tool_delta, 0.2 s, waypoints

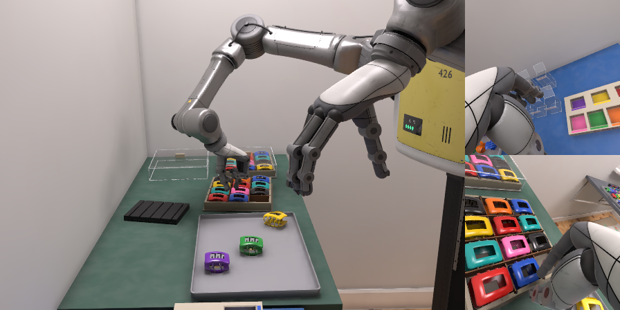R -12 483 1276, -3 100 0, 83 2 56, 5, tips 16 35 134, 17 66 135, 7 47 80, -11 44 71. L 133 201 565, 0 100 0, 94 0 34, 104, tips 9 10 133, 25 -112 135, 7 -113 135, -11 -113 131. Base. Camera 566, -1 29 96, 100 2 0

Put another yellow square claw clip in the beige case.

R484506500500500535501t500500500i500500500m500500500r500500500 L500500500 B500500500
